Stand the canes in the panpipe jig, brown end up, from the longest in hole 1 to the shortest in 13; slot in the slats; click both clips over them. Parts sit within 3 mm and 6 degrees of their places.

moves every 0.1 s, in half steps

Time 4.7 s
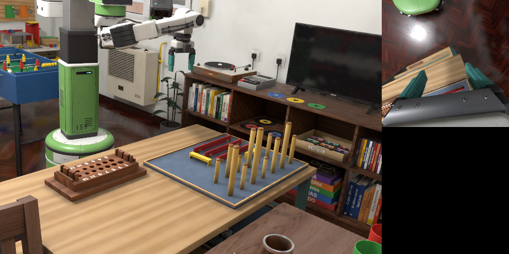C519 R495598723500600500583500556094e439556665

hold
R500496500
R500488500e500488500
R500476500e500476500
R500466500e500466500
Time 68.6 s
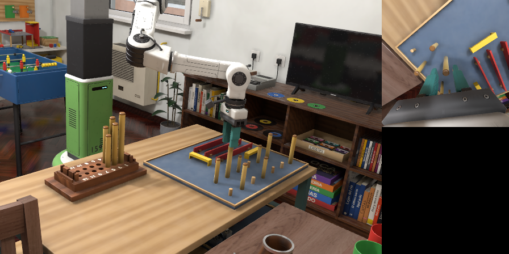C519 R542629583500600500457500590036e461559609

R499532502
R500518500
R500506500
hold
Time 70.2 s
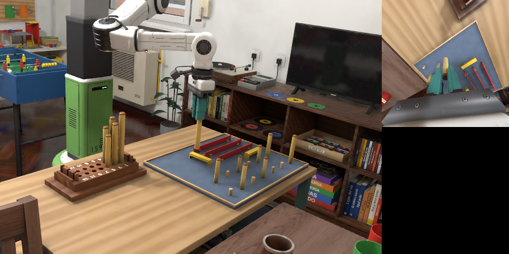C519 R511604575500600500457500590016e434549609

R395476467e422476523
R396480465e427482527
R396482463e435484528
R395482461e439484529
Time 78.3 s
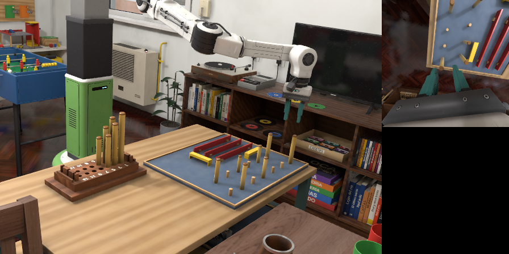C519 R603616622499600500406499534036e516547623

R544566520499490497500
R519554507
R504534499
R501516498
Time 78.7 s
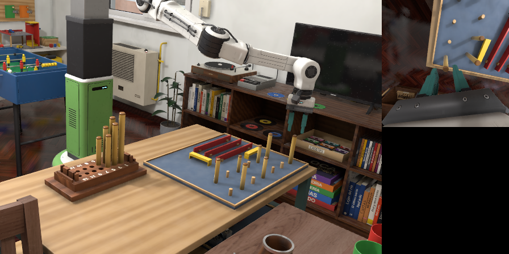C519 R607626623500600500405500531036e523551631

hold
hold
R498498499
R498502499
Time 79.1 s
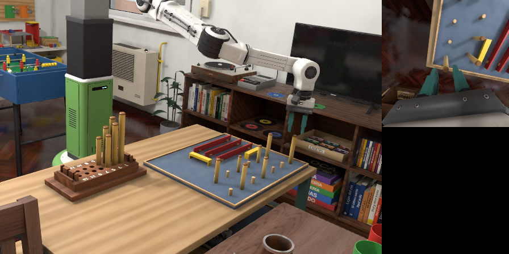C519 R607626623500600500405501531036e523551631

R498516499
R498530499501500503464
R498536499
R500532500500500500500
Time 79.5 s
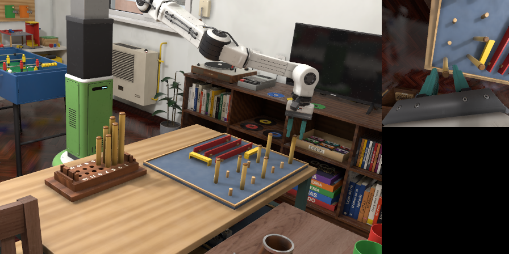C519 R607632623499600500405499531036e524553633

R500520500
hold
hold
hold
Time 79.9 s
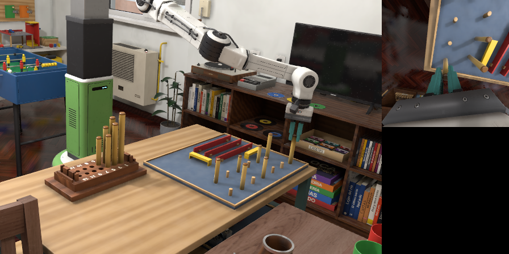C519 R607634623500600500405500531016e525555634

hold
hold
hold
R499478502
R497456501
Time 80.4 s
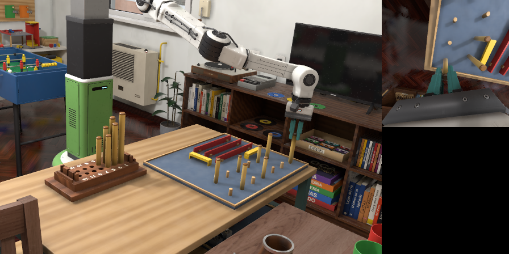C519 R607631623500600500405500531015e524554634

R495430496e486462467
R487416493
R462420480
R435436467
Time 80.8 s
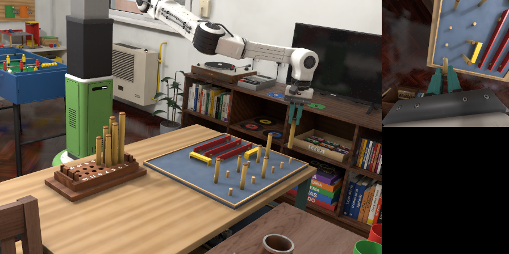C519 R602615620500600500405500531015e518547625

R415456453
R407468450e404494441
R404476449e404492447
R401478450e403494455
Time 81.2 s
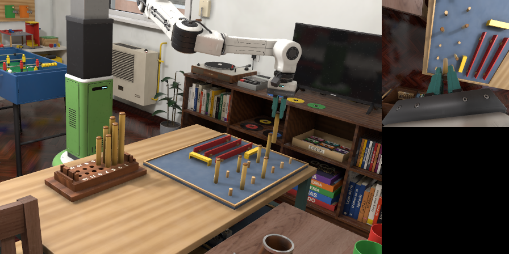C519 R585609611500600500405500531015e499545612

R401480450e405496462
R401482450e401496469
R399484449e405496475
R398486451e405496481
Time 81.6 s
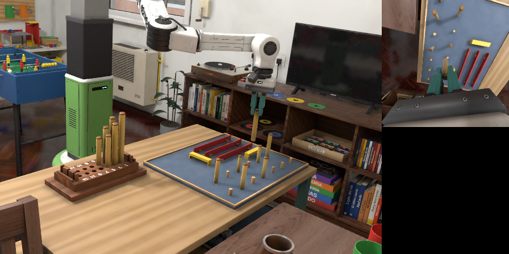C519 R564605601500600500405500531015e478545605

R400488454e403496487
R400490454e407496493
R400492454e405494498
R399492456e408494503
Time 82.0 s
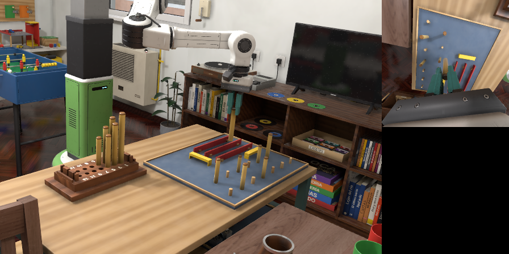C519 R540603590500600500405500531015e458544604

R397494455e408494508
R397494455e413496512
R399496456e414494516
R399496456e419494520
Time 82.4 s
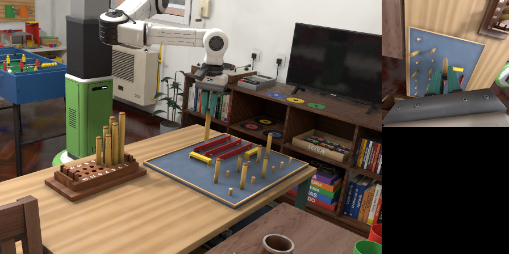C519 R522602581500600500405500531015e439543606

R399496456e422492523
R399496456e426490525
R397496455e431492527
R396496457e435490528
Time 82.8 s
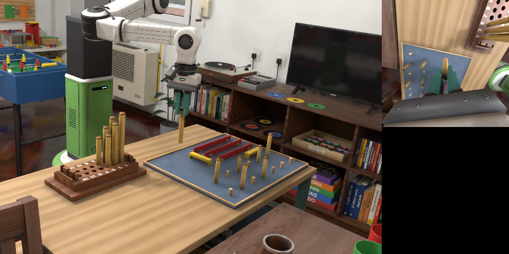C519 R497601571500600500405500531015e423541611

R398496458e441490528
R399496456e445492529
R399496456e449490529
R398496458e455486526
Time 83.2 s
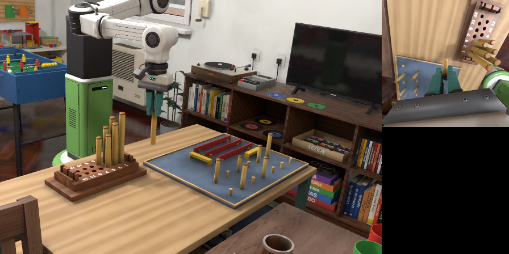C519 R476601562500600500405500531015e412539617

R397500461
R396506465
R396516471
R396526482
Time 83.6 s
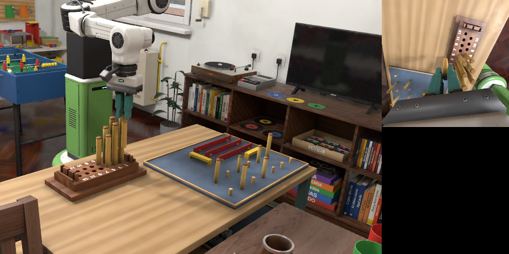C519 R454603555500600500405500531015e403539623

R404544502e461516539
R419560520e461524545
R446570532e467534546
R470572536
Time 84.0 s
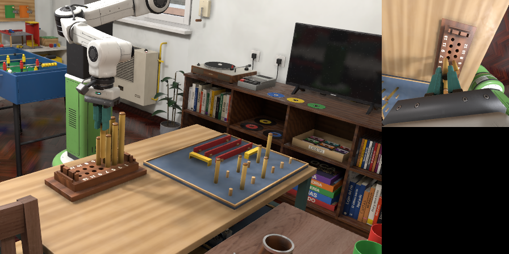C519 R439616559500600500405500531015e396544632

R487560525
R497542509
R499522502
hold
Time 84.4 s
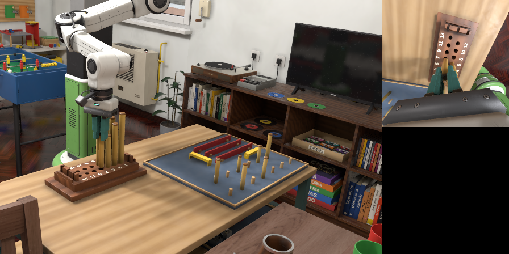C519 R438624562500600500405500531015e395549634

hold
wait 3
R501502498
R501504498
R501508498
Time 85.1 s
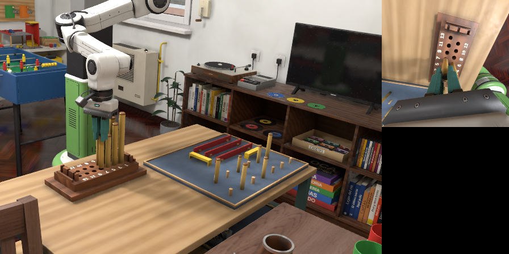C519 R438624561500600500405500531015e396550634

R500512500
R500520500
R500524500
R500526500
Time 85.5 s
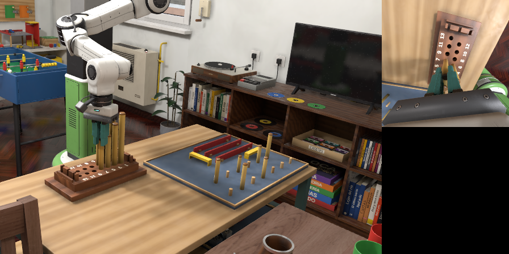C519 R438628561500600500405500531015e397552634

R499526502498500499500
R499518502
hold
R500500500
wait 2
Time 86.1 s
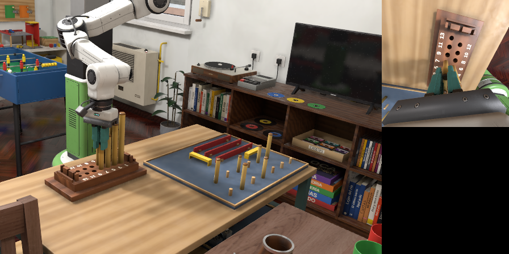C519 R438632561500600500405500531015e397554635

R500500500500500500510
R500500500500500500506
hold
hold
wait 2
